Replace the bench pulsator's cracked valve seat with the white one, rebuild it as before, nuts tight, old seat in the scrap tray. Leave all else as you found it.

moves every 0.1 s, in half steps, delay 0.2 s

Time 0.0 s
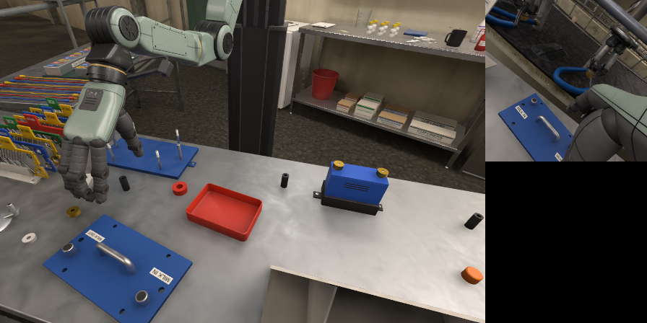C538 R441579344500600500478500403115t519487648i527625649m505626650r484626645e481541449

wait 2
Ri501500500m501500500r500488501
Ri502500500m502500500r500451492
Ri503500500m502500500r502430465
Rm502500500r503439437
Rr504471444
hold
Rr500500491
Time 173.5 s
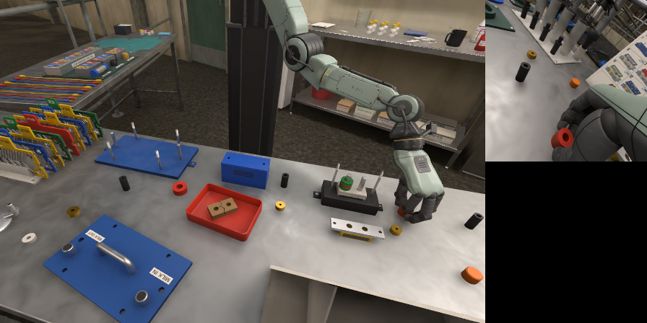C538 R613622359500600500516500401026t519532649i531576651m508578650r487548579e550549454

Ri499500499m500495500
Rm500495500
Rt501505499i499496499m500499499
R500494500t501510498i499494499m500499498r500501497
R500486500i500495499r500500496
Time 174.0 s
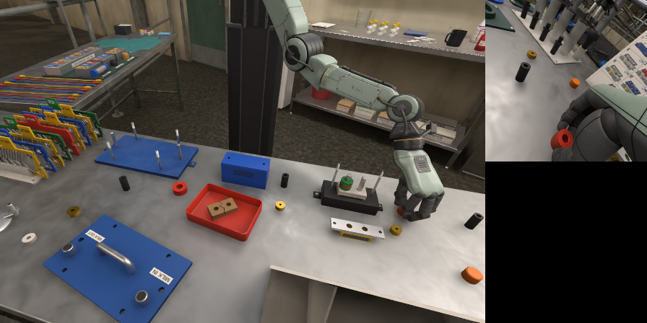C538 R613622359500600500516500401024t519530649i531575650m508573650r487548579e550549454

R500476500t500508498i500496499m500498499
R500474500t500505499m500498500r500500497
R500482500t500506499r500501497
Rt501506499r500501497
R500498500t501507499i499495499r500501497
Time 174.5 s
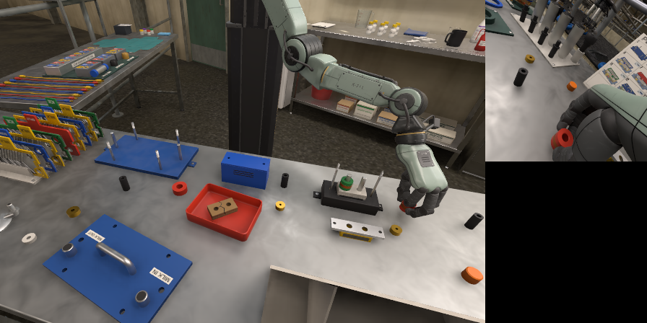C538 R613618359500600500516500401023t519532649i531575650m508574650r487549574e549550455

Rt501508499m500497499r500501497
hold
R500492500r500501498
R500482500
R500474500
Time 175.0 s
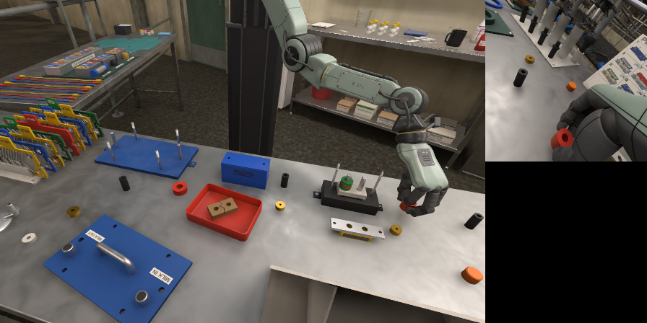C538 R613617359500600500516500401023t519532649i531574650m509574650r487550570e549550455

R498468501
R496456501
R490446503
R471434509
R452426514
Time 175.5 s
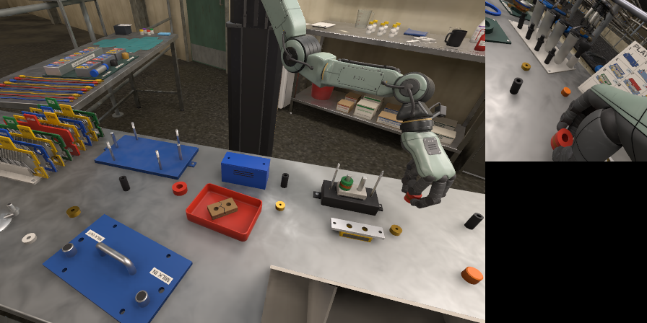C538 R612606359500600499516499401023t519532649i531574650m509574650r487551569e548551456

R437422519502500499500
R426428521
R417446523
R411466525500500500500
R424496522
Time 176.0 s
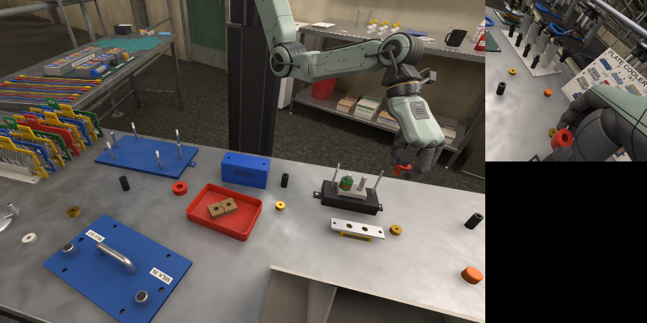C538 R594587364501600499516499401023t519532649i531574650m509574650r487551569e538558461

R443522516
R468542509
R490548503
R500534500
R500512500500500500500
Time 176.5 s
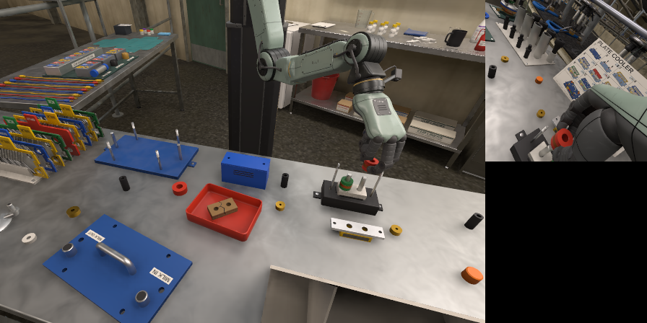C538 R582594368501600500516499401023t519532649i531574650m509574650r487551569e530564468

Rt502507498i499494498
Rt502505499i499495499m499499500r500500501
hold
R500506500500500497500r500499502
R500514500500500494500t501506499m500499499
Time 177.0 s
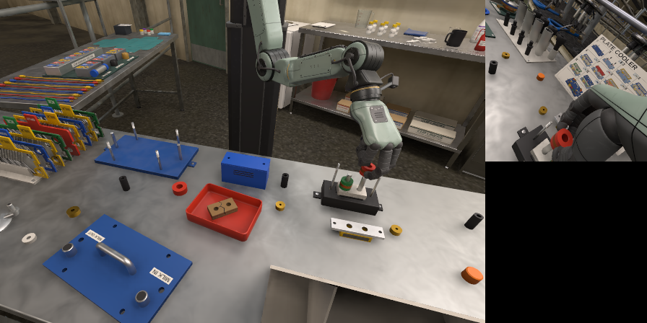C538 R582595368502600499516499401024t520531649i531574651m508574650r487551570e530564468

R498518501
R498518501
R500518500
R500518500
R500520500
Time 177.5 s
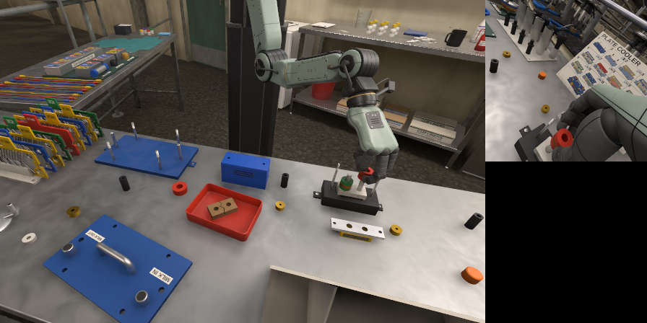C538 R582600368504600500516499401024t520531649i531574651m508574650r487550571e528564470

R500522500
R500528500
R500532500i499495498
R500528500t500506499
R500518500
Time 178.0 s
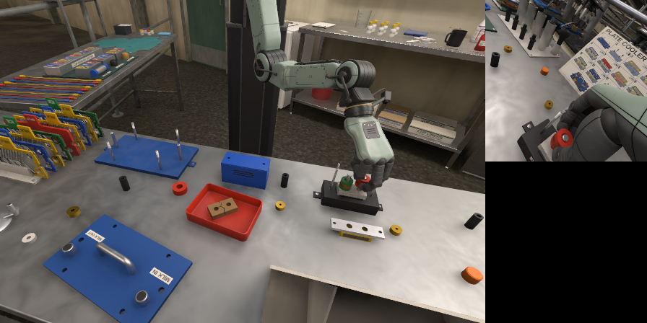C538 R582607368504600500516499401024t520531649i531574651m508574650r487550571e528565471

R498508501i499496499r500500501
R498502501t501506499
hold
hold
Rt501503499i500498499
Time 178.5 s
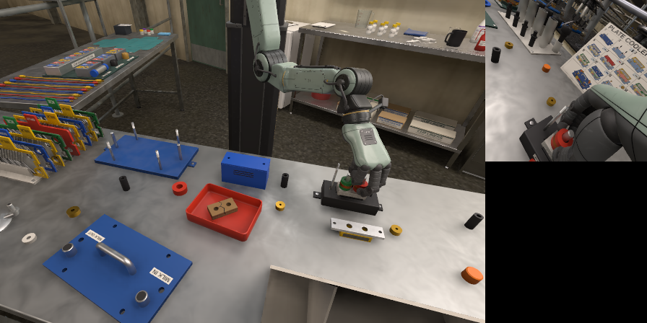C538 R582609368504600500516499401024t519531649i531574650m508574650r487550572e527565471

Rt499500500i501500500m500499500
Rt500499500i500501500m500501500
hold
Rt500499500i499501500m500502500
Rt500499500i500502500m500502500
Rt500495500i500506500m500506500
Rt500493500i500510500m500510500r500499504
